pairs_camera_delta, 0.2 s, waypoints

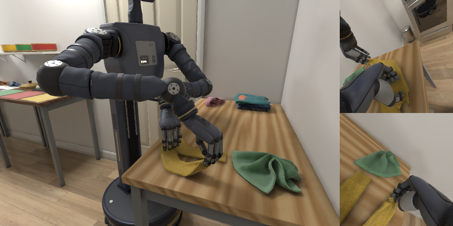R 109 131 553, 1 95 33, 91 13 -40, 0, tips 14 52 120, 23 54 125, 3 54 125, -13 49 122, -28 50 109. L -15 121 723, 2 95 30, -11 -29 95, 33, tips 15 -23 124, 21 -71 125, 4 -72 125, -12 -72 122, -28 -74 109. Base. Camera 1172, -2 -95 -32

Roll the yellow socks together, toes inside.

R: position x=+0 y=+0 z=+0 rotation rx=+0.1 ry=+0.1 rz=+0.4 thumb thumb_x=+5 thumb_y=+18 thumb_z=-10 index index_x=-3 index_y=-17 index_z=-8 middle middle_x=+1 middle_y=-8 middle_z=-4 ring ring_x=+0 ring_y=+0 ring_z=+0 little little_x=+0 little_y=+0 little_z=+0 | L: position x=+0 y=+3 z=+2 grip=+1 thumb thumb_x=+0 thumb_y=+1 thumb_z=+0 index index_x=+0 index_y=-1 index_z=+0 middle middle_x=+0 middle_y=-1 middle_z=+0 ring ring_x=+0 ring_y=-1 ring_z=+0 little little_x=+0 little_y=+0 little_z=+0 | base forward=+0 left=+0 turn_left=-0.1
